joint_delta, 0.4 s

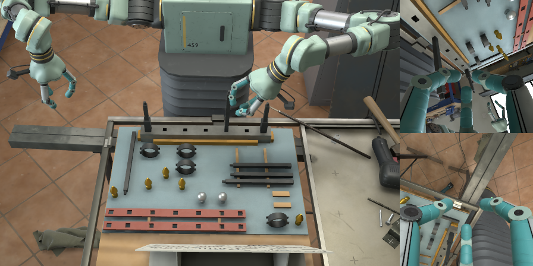R joints 142 72 -120 109 -117 130 -6, 377 -424 245, 0 0 -100, -99 10 0, 46, tips 0 -31 147, 27 16 147, -26 15 147. L joints 118 52 -100 122 -76 69 51, 397 101 245, 2 -57 -82, 100 7 -2, 20, tips 0 18 145, 16 -9 145, -16 -9 145. Torso joints 385. Base. Camera 1276 20 1186, -64 -2 -77, -4 100 0

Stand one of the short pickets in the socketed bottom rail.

R499501500501500499501501t500499500i500500500m500501500 L495369381461357555532506t500503501i503499502m498499502 T501 B500500500
